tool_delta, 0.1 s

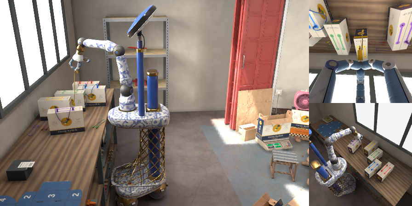R -687 587 2315, -36 93 5, -46 -13 -88, 2, tips 0 -7 133, 7 6 134, -9 5 128. Base. Camera 1039, 0 36 93, 100 1 0

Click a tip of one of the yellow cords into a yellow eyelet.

R459516458496488506498t500507495i490493492m500500500 B500500500
